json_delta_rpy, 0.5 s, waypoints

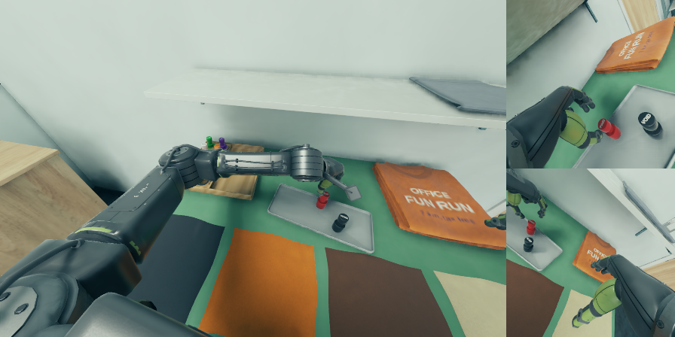R 343 -360 223, 0 0 -100, 100 0 0, 96, tips 15 -12 123, 21 106 124, 4 106 125, -13 107 122, -28 104 102. L 519 -89 109, 21 -12 -97, -83 51 -24, 45, tips 15 -17 124, 23 -77 126, 6 -77 125, -10 -40 66, -21 -39 59. Base. Head 18 42. Camera 101 23 512, 71 23 -67, 31 -95 0

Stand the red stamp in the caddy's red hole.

{"right": {"position": {"x": 0.0, "y": 0.6, "z": 0.1}}, "left": {"position": {"x": -0.1, "y": -4.8, "z": -41.6}, "rotation": {"roll": -0.4, "pitch": 0.1, "yaw": -0.6}, "thumb": {"thumb_x": 0.3, "thumb_y": -0.3, "thumb_z": 0.1}, "index": {"index_x": 0.0, "index_y": 0.1, "index_z": 0.0}, "ring": {"ring_x": -0.1, "ring_y": 0.1, "ring_z": -0.3}, "little": {"little_x": -0.4, "little_y": 0.0, "little_z": -0.6}}, "base": {"forward": 0.1, "left": 0.0, "turn_left": 0.0}}
